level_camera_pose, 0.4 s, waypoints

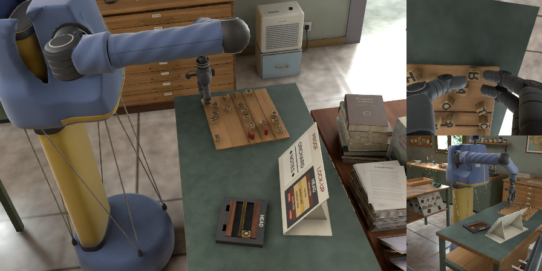R -78 1241 1746, 1 100 1, -15 0 99, 26, tips 0 -25 158, 15 24 160, -15 23 160. Camera 1289, -5 64 77, 100 7 0
R481810687501600501485500599026t500500500i500500500m500500500

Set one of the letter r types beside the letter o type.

R480815686501600500485500599026i500499500
